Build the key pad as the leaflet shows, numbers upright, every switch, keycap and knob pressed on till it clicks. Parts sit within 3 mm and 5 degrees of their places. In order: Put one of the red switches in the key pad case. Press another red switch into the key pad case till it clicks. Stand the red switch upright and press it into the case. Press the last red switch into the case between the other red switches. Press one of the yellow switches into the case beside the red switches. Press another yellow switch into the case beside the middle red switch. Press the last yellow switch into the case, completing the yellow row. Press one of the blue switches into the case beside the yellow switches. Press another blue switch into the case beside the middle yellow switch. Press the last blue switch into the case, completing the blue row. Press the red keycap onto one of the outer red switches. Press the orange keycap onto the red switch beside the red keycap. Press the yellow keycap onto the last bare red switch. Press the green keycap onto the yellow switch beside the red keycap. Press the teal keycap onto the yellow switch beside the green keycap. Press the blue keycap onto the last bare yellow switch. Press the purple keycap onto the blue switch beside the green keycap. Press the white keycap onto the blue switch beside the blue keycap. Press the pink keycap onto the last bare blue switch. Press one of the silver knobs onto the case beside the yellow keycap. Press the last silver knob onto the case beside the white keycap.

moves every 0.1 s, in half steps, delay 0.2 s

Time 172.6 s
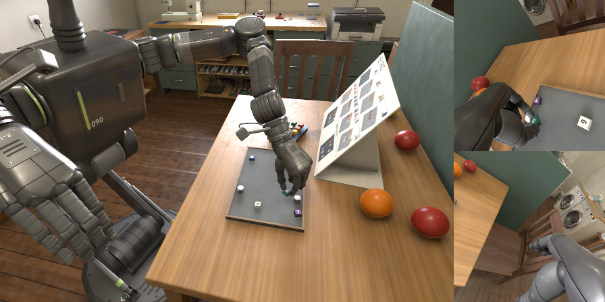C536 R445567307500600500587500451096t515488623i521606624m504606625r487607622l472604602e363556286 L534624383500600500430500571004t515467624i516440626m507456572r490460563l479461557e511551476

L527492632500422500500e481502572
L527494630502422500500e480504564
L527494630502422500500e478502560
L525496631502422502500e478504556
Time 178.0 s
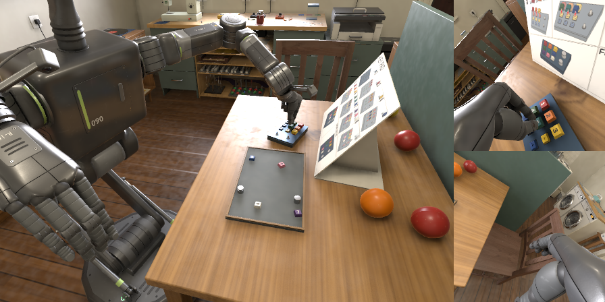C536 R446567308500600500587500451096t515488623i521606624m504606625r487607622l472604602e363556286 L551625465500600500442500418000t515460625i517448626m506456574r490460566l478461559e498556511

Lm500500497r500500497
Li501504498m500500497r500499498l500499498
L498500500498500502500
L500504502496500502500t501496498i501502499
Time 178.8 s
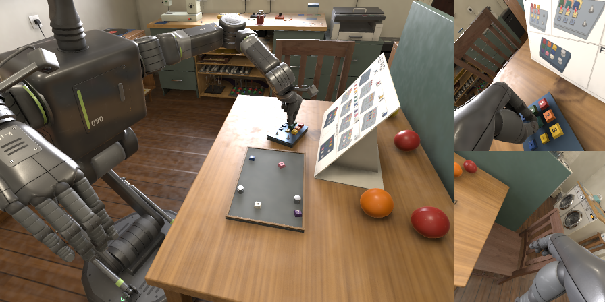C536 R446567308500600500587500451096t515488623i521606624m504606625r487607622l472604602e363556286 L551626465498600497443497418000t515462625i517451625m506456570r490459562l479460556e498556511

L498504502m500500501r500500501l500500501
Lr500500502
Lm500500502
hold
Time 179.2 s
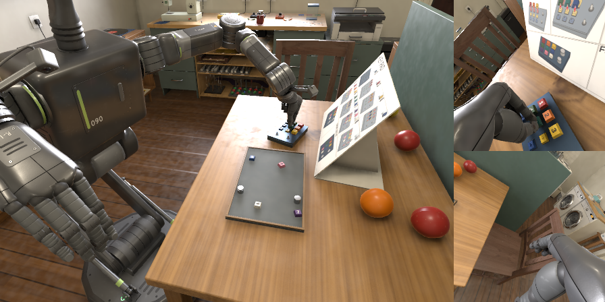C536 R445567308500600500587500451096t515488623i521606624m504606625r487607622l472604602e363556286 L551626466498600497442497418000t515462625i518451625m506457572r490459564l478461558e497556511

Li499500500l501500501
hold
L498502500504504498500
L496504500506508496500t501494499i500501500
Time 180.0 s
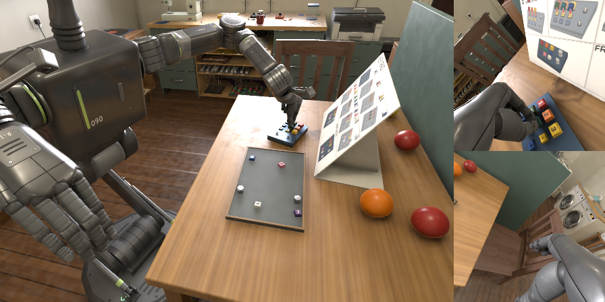C536 R445567307500600500587500451096t515488623i521606624m504606625r487607622l472604602e363556286 L551626465501600499439500420000t515461625i517449625m506457573r490459565l479461559e497557511

Ll500499498
Lt500495499i500503499r499500498
L498516504
Lm500500501r500500501l500500501
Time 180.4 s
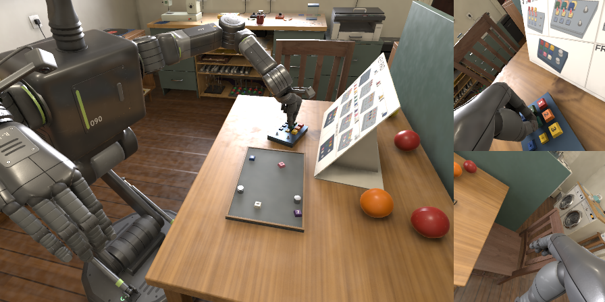C536 R445567307500600500587500451096t515488623i521606624m504606625r487607622l472604602e363556286 L551627465501600499439500420000t515460625i517450625m506457570r490459562l479460556e497557512

Lt501496499i500501500m500500502r500500502
L498508504t501498499i500499500
L496492502t501503499i499493501m500500502r500500502l500500501
L492478495502506502500t501510500i498484502m500500503r500500502l500501502
L483464483500516500500t500512500i498483501r500500502
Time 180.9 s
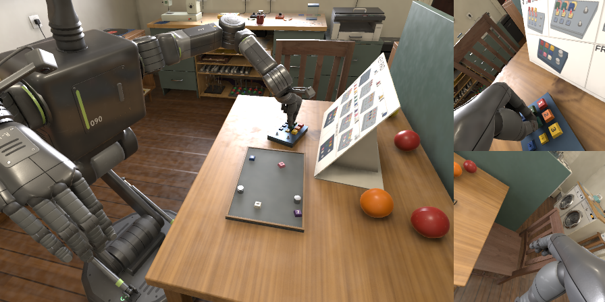C536 R445567307500600500587500451096t515488623i521606624m504606625r487607622l472604602e363556286 L551627465501600499439500420000t515461625i517449625m506457572r490459564l478460557e497557512

L465464464500530500500i499490499e493484509
L442474442500546500500l501500501
L427486425500560500500i500500499
L420494417500568500500
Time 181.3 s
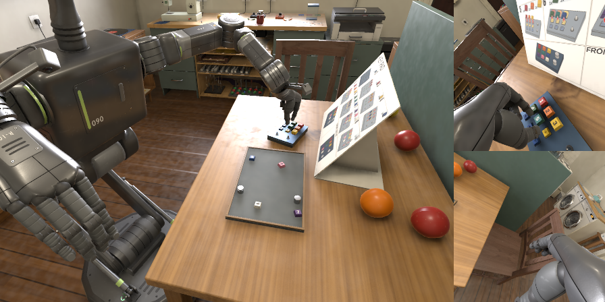C536 R446566308500600500587500451096t515488623i521606624m504606625r487607622l472604602e364556286 L547621461500600500430500429012t515472625i515434626m506457574r490459566l478461559e496555513

L416498416500570500500
L416500412500570500500e509494487
L416502412500570502500e513492483
L416506414500570502500e516492477
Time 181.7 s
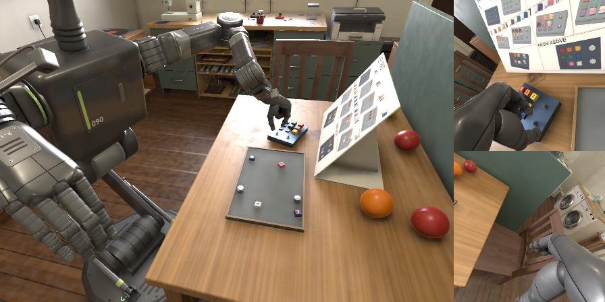C536 R445566308500600500587500451096t515488623i521606624m504606625r487607622l472604602e364556286 L532620446501600500406501466013t515473625i515434625m506457574r490459566l479461560e496555513

L422512421498566500500e516496475
L433522433498558500500e516506477
L452528451498544500500e513512481
L472534474500528502500e509514489
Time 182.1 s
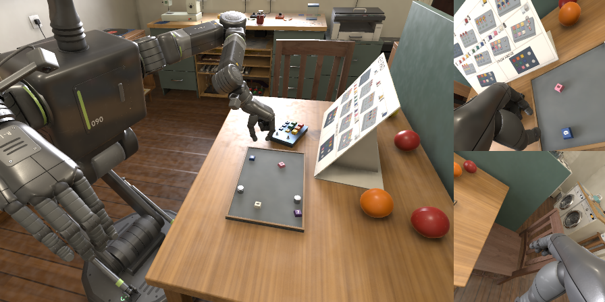C536 R445567308500600500587500451096t515488623i521606624m504606625r487607622l472604602e364556285 L517622429501600500400501510013t515473625i515434625m506457574r490459566l479461560e500554508

L489530493500514502500e504512496
L500516500e500506502
hold
hold
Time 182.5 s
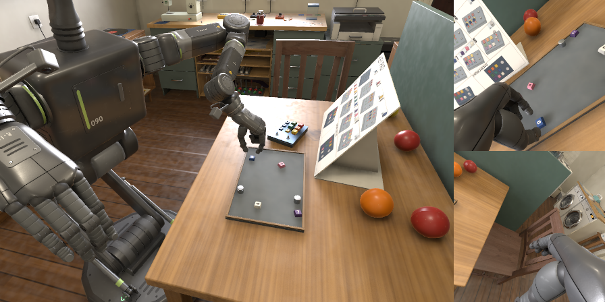C536 R445567308500600500587500451096t515488623i521606624m504606625r487607622l472604602e363556286 L512628424500600501404500527013t515473625i515434625m506457574r490459566l479461560e501556506

hold
L500506500
L500514500
L500518500
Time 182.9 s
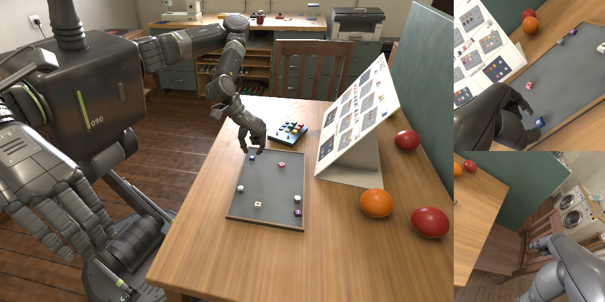C536 R445566308500600500587500451096t515488623i521606624m504606625r487607622l472604602e363556286 L512628425500600500404500527013t515473625i515434625m506457574r490459566l479461560e501556506

L500514500
L504508500
L506504500498500498500
L506504500
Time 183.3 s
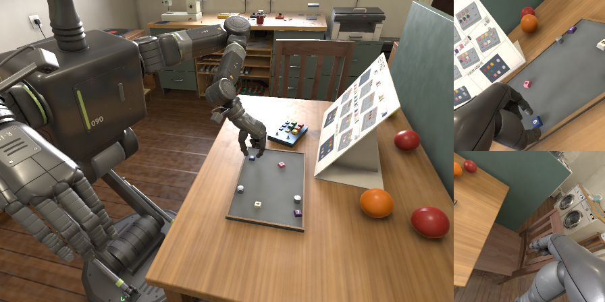C536 R445567308500600500587500451096t515488623i521606624m504606625r487607622l472604602e363556286 L512631424500600500404500527013t515473625i515434625m506457574r490459566l479461560e501557505

L504506502t500496500i500502500
Lt500493500i500505500
hold
Lt500494500i501505500
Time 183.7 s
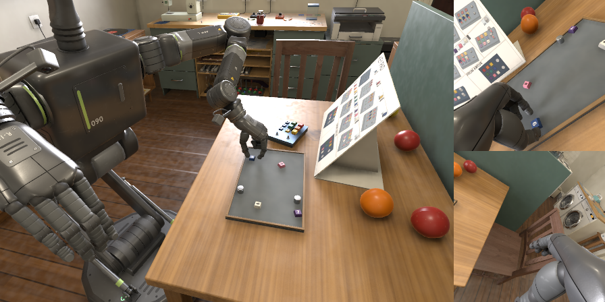C536 R445567308500600500587500451096t515488623i521606624m504606625r487607622l472604602e363556286 L514633424500600499404500527011t515471625i515435625m506457574r490459566l479461560e501558506

Lt500494500i501505500
Lt500498499i500503500
Lt500497499i500503499m500500499r500500499l500500499
Lm500500498r500500498l500500498
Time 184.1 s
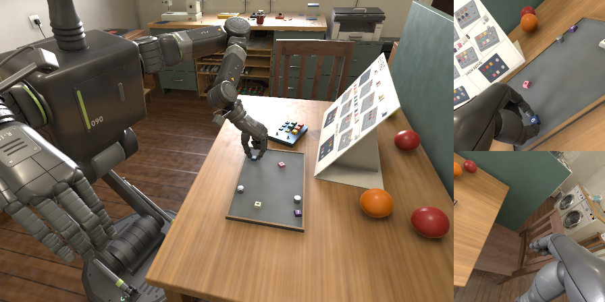C536 R445567308500600500587500451096t515488623i521606624m504606625r487607622l472604602e363556286 L514633424500600499404500527003t515466625i516439626m506457574r490459566l479461560e501558506

Lt500497499
L500496500i500502499m500500498r500500498
L500492500
L500478500500496500500
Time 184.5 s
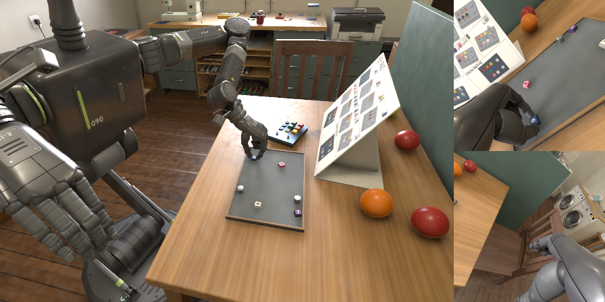C536 R445567308500600500587500451096t515488623i521606624m504606625r487607622l472604602e363556286 L514633424500600499404500527003t515466625i515439625m507457572r490459564l479461558e501558506

L502466506500488500500
L516456521500472500500
L535456540500454500500e493482511
L554464560500438500500e491482511
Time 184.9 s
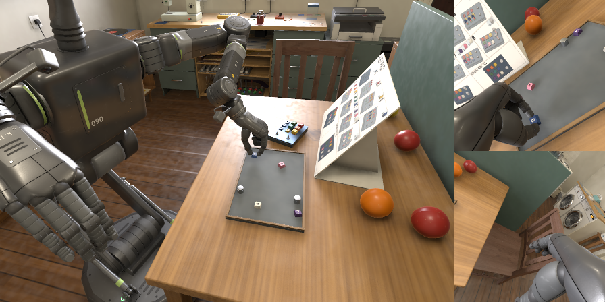C536 R445567307500600500587500451096t515488623i521606624m504606625r487607622l472604602e363556286 L515627425500600499402500520003t515466625i515439625m507457572r490459563l479461558e501556506

L569476575500428500500
L576488583500424502500
L576492585500424500500
L576496585502424500500
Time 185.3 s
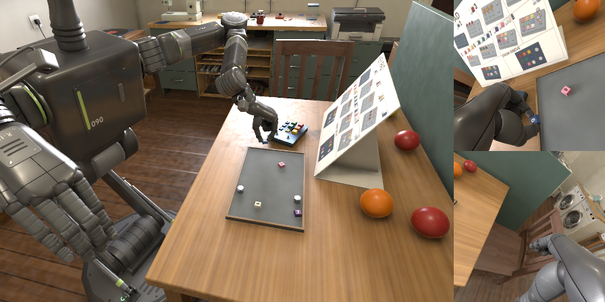C536 R445567308500600500587500451096t515488623i521606624m504606625r487607622l472604602e364556286 L527622438500600499403500476003t515466625i515439625m507457572r490459563l479461558e499554509

L576498583502424500500e502498498
L569500575502430500500e505496492
L561502566502438500500e507498489
L539512545502458500500e507504489
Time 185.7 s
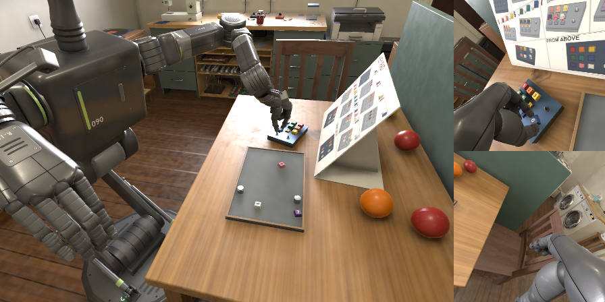C536 R446566308500600500587500451096t515488623i521606624m504606625r487607622l472604602e364556286 L541622454500600499426499433003t515466625i515439625m507457572r490459563l479461558e498555510

L522520527500476500500e505506492
L507516510
hold
hold
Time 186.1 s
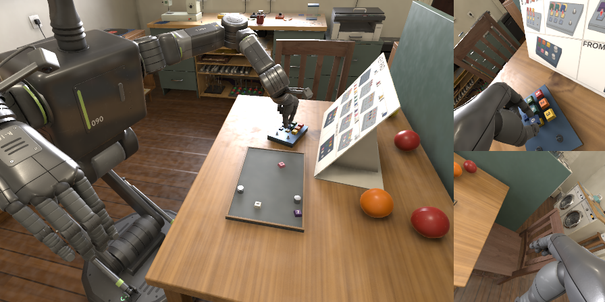C536 R446566308500600500587500451096t515488623i521606624m504606625r487607622l472604602e363556286 L547625460499600499441499419003t515466625i515439625m507457572r490459563l479461558e499555508

hold
L498496498500496498500
L498498496500492500500
L498502496
L498506498
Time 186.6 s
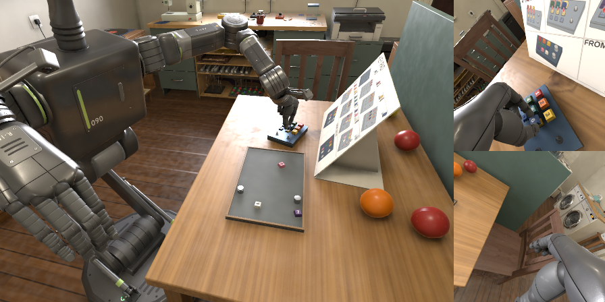C536 R446567308500600500587500451096t515488623i521606624m504606625r487607622l472604602e363556286 L547625460500600499442500418003t515466625i515439625m507457572r490459563l479461558e500556508

L498508502
L498508502
L498506502
hold
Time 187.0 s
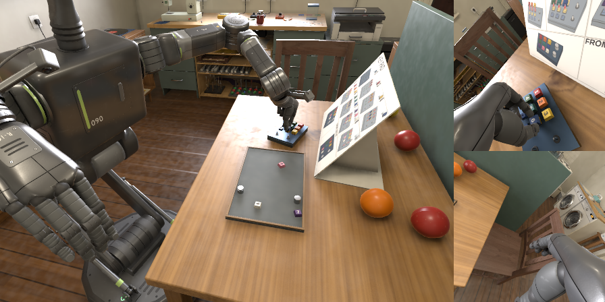C536 R446567308500600500587500451096t515488623i521606624m504606625r487607622l472604602e363556286 L547627459500600499444499417003t515466625i515439625m507457572r490459563l479461558e500556507

hold
hold
Lt500499500i500501500
Lt500501500i500501500
Li500499500
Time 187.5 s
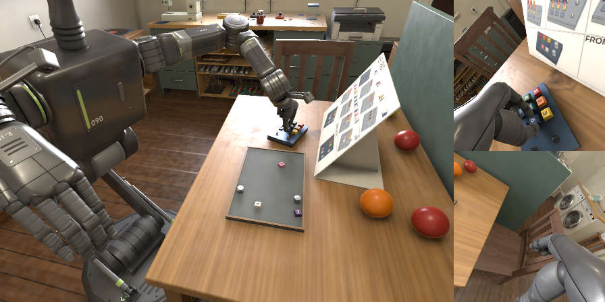C536 R446567308500600500587500451096t515488623i521606624m504606625r487607622l472604602e363556286 L547628459500600500444499417003t515466625i515439625m507457572r490459563l479461558e500556507

Lt500502500i500498500
hold
hold
Li499497500
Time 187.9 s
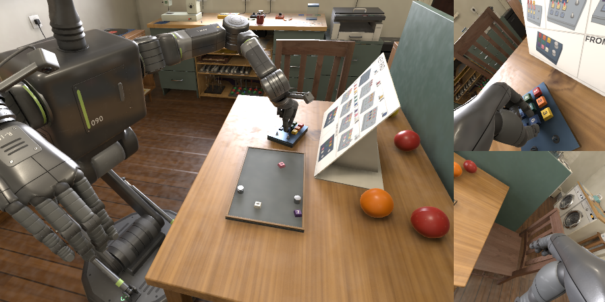C536 R446567308500600500587500451096t515488623i521606624m504606625r487607622l472604602e363556286 L547628459500600499444499417005t515467625i516439625m507457572r490459563l479461558e500556507

hold
L500492500i499497500
L500482502
L500478502t500494500m500500503r500500503l500500502
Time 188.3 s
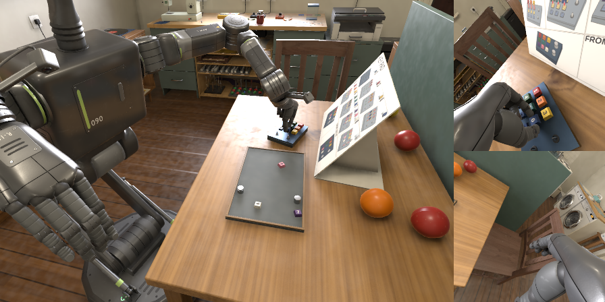C536 R446567308500600500587500451096t515488623i521606624m504606625r487607622l472604602e363556286 L547628459500600499444499417006t515468625i515438625m507457572r490459563l479461558e500556507

L498484504
L498492502t500494499i500499500
L500496502t500494499
Lt500495500
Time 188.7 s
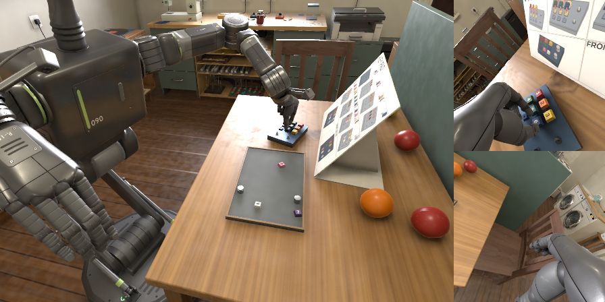C536 R446567308500600500587500451096t515488623i521606624m504606625r487607622l472604602e363556286 L547625460500600499444499417002t515463625i515435625m507457574r490460566l479461559e500556508

Lt500497500i500499500
L498500500t500499500i500501500
Lt500497498i500505499m500500499r500500499l500500499
Lt500499500i500501500r500501500l501500500
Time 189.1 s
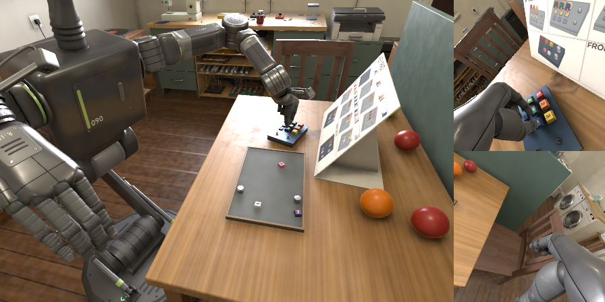C536 R446567308500600500587500451096t515488623i521606624m504606625r487607622l472604602e363556286 L547625460500600499444499417000t515458624i515435625m507457575r490460566l478461559e500556508

Li500503500
Li500502501m499500500l500500501
hold
Li500504500r500499500
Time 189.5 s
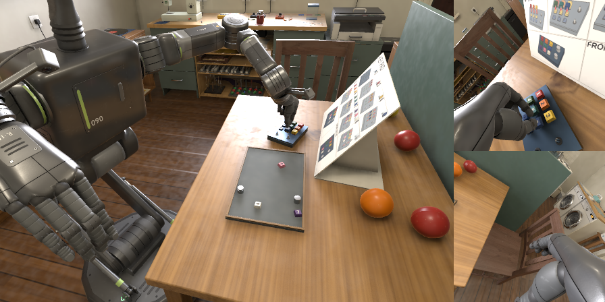C536 R446567308500600500587500451096t515488623i521606624m504606625r487607622l472604602e363556286 L547625460500600499444499417000t515457624i515438625m507457574r490460566l479461559e500556508

L498498500502500498500i501506500
L494500494508500493500
L491504489511500491500i501505500
L491506489510500493500i501506500
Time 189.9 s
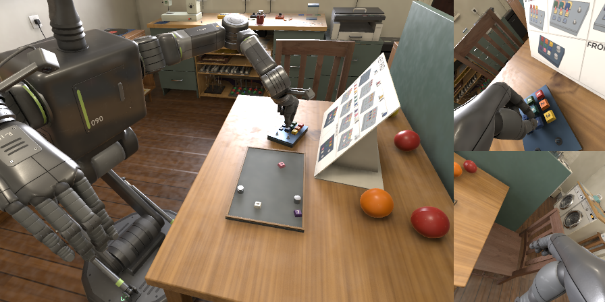C536 R446567308500600500587500451096t515488623i521606624m504606625r487607622l472604602e363556286 L547625460501600501444502417000t515457624i516443626m506457574r490460566l478461560e500556507

L496506496t500498499i500504499l501500499
L498504502t501492498i501508497m501500498r500500498l501500498
L498504504t501494498i501505498m501500497r500500497l501500497
L498504502
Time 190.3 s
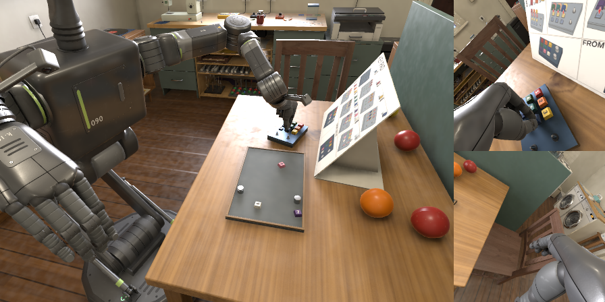C536 R446567307500600500587500451096t515488623i521606624m504606625r487607622l472604602e363556286 L546626458504600505444507417000t515458624i516446626m506457573r490459566l479461559e502556504

Lm500500497r500500497l500500497
Lt500495499m500500497r500500497
Lr500499498l500499498
hold
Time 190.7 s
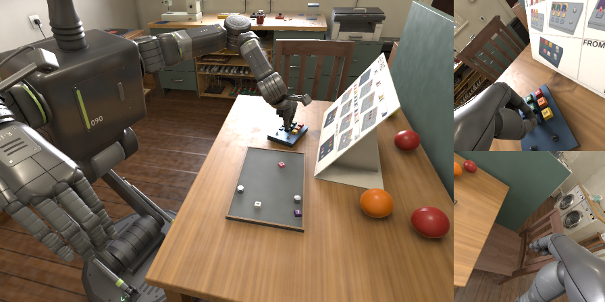C536 R445567308500600500587500451096t515488623i521606624m504606625r487607622l472604602e363556286 L546626458505600505444507417000t515457624i517446626m507457569r490460562l479461556e502556504

L496504500504498498500
L494504500510496493500
L494504500512496493500
L496508500
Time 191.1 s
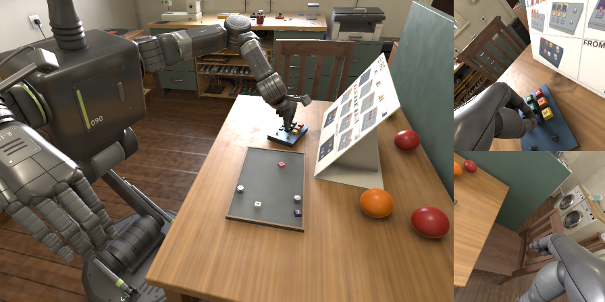C536 R445567308500600500587500451096t515488623i521606624m504606625r487607622l472604602e363556286 L546626458507599508445510417000t515457625i517446626m507457568r490459561l479460555e503556503

L498512502
L498514504
L496514506
hold
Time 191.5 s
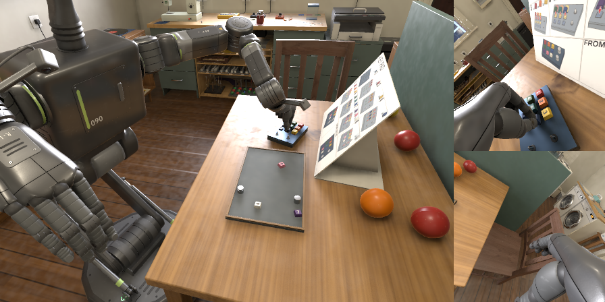C536 R445567307500600500587500451096t515488623i521606624m504606625r487607622l472604602e363556286 L546627458509599511446514417000t515456625i517445626m507457568r490459561l479460555e504557501

hold
L496508502506486500500e512496475
L496502498510476497500
L496502498510478497500
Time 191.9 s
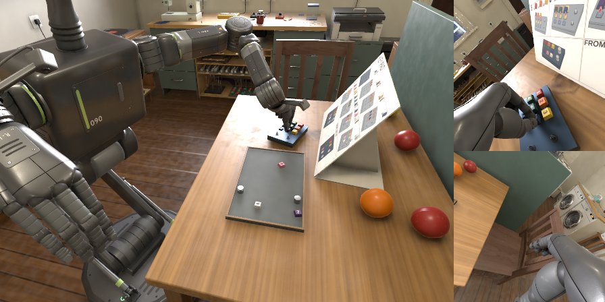C536 R445567307500600500587500451096t515488623i521606624m504606625r487607622l472604602e363556286 L546627458509599512448515416000t515456625i517445626m507457568r490459561l479460555e504557501

hold
hold
hold
L496502502502500500500
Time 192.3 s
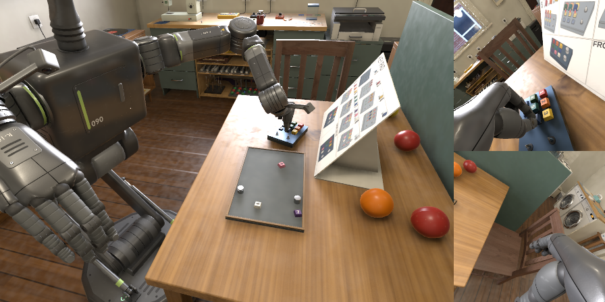C536 R446567307500600500587500451096t515488623i521606624m504606625r487607622l472604602e363556286 L546627458509598517457520412000t515456625i517445626m507457568r490459561l479460555e506556496

L496502502504500500500
L496504502
L496506504502498500500
L498510504
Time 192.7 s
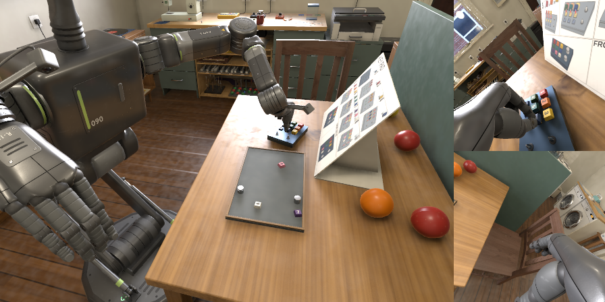C536 R446567307500600500587500451096t515488623i521606624m504606625r487607622l472604602e363556286 L546627458510598519457522412000t515456625i517445626m507457568r490459561l479460555e506557495

L498514506
hold
L498514506
hold
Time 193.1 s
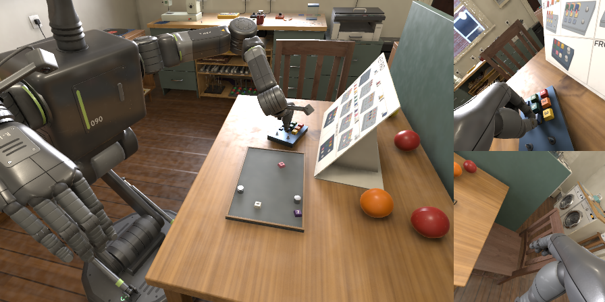C536 R445567307500600500587500451096t515488623i521606624m504606625r487607622l472604602e363556286 L546627458511597520458523412000t515456625i517445626m507457568r490459561l479460555e507557495

hold
L498496504t501498499i500504499
L498480502498502504500t500505500i499498499m500500503r500500502l500500502
L499466486498506504500t500513500i498491499m500500505r500501504l500501504
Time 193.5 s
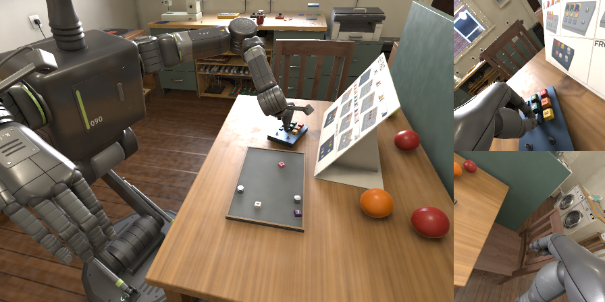C536 R445567307500600500587500451096t515488623i521606624m504606625r487607622l472604602e363556286 L545627458511597520457523412000t515456625i517445626m507457568r490459561l479460555e507557495

L495460462498514504500t500515500i499489500m500500505r500501505l500501504
L491470424496524506500i499490500r500501503
L489482395497534508500e521484434
L489492372495540510500l500500501e523484422
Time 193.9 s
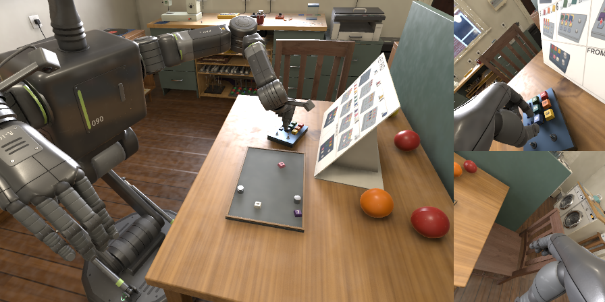C536 R446566308500600500587500451096t515488623i521606624m504606625r487607622l472604602e363556286 L545621452509598518450520416010t515470625i515435625m507457574r491460566l479461559e507555493

L489494366495542510500e520486416
L488496364495544510500e516494415
L486498365495544508500e512496417
L486498365493544509500e508498417
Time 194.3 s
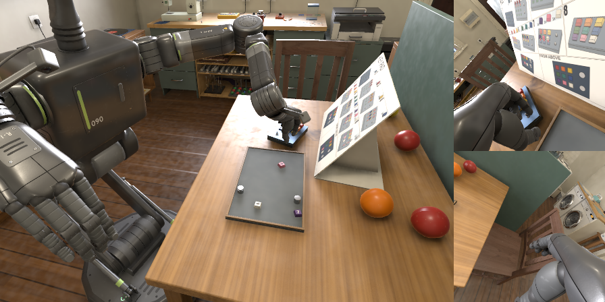C536 R446567307500600500587500451096t515488623i521606624m504606625r487607622l472604602e363556286 L543620426506599513428514432013t515473625i515434625m507457574r491460566l478461560e511552477

L486498363493544509500e504500416
L488500364492544507500e500504418
L489500366492542507500e496506420
L489504368490542507500e492508420
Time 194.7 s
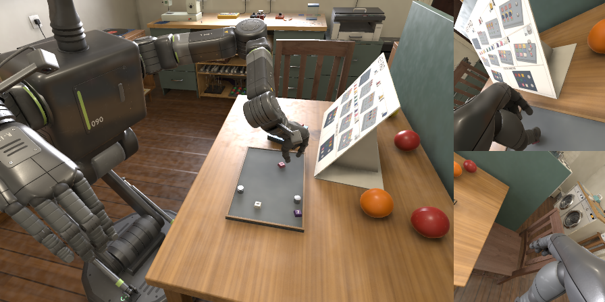C536 R445567307500600500587500451096t515488623i521606624m504606625r487607622l472604602e363556286 L540620399504600508411507456013t515473625i515434625m507457574r491460566l478461560e512552461

L489510370490542505500e491514422
L490514382492540503500e487516431
L491522402492534503500e488522443
L496528438494524502500
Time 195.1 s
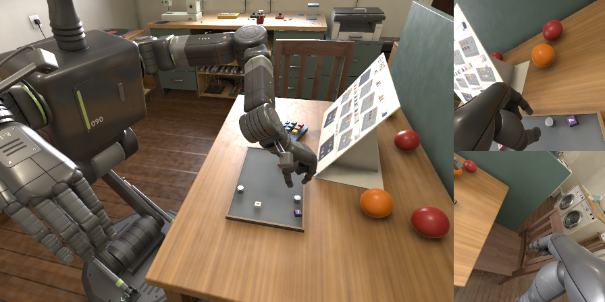C536 R445567307500600500587500451096t515488623i521606624m504606625r487607622l472604602e363556286 L538622374501600503402502481013t515473625i515434625m507457574r491460566l478461560e511554445

L498532472496514500500
L500524496
hold
hold
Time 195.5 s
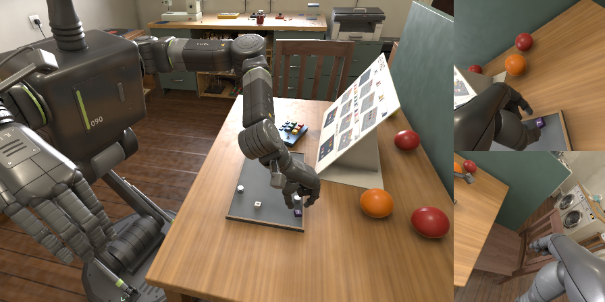C536 R445567307500600500587500451096t515488623i521606624m504606625r487607622l472604602e363556286 L537628365500600501400500493013t515473625i515434625m507457574r491460566l478461560e509558440

hold
L500498502
hold
L501488508498502500500t500494500i500504500
L501472518500504500500
L503462546500510500500t500494500i500504500
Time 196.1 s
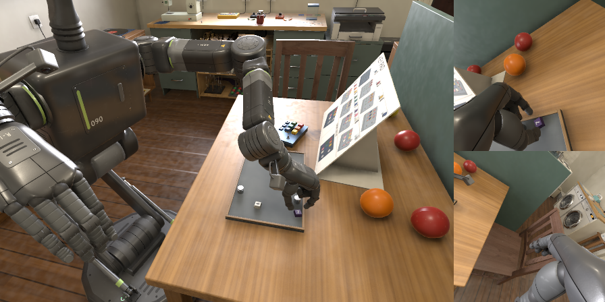C536 R445567307500600500587500451096t515488623i521606624m504606625r487607622l472604602e363556286 L538628365501600500400501493013t515473625i515434625m507457574r491460566l478461560e510558441

L508464580500518500500t500495500i500504500e516470591
L512474613498524500500t500495500i501504500e515470633
L513482633500528502500t500495500i501504500
L514490643500528502500t500495500i501504500
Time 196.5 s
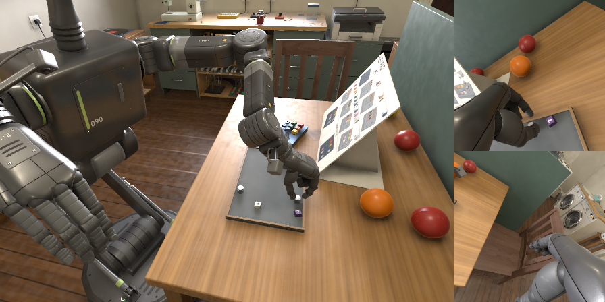C536 R445567307500600500587500451096t515488623i521606624m504606625r487607622l472604602e363556286 L539622375501600500400501502003t515465625i515439625m507457574r491460566l478461560e512553457

L512494644500530502500t500495500i500504500
L514496643500530500500t500495500i500504500e461500663
L514496643500530500500i500504500e447506656
L514496643500530500500i501505500e432510649
